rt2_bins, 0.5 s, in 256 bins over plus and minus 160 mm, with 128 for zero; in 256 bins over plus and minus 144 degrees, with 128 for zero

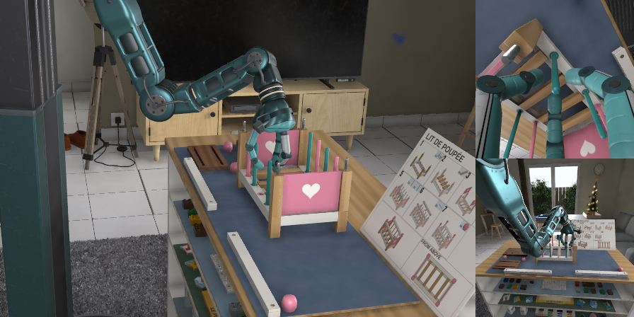R 492 -98 171, -2 1 -100, -61 79 2, 30, tips 0 -23 152, 20 12 152, -20 12 152. Base. Camera 466 -1671 795, -3 93 -36, 100 5 4

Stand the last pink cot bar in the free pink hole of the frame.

0 135 181 157 129 128 133 204 128 128 128 128 128 128 128 128 128 128 128 128
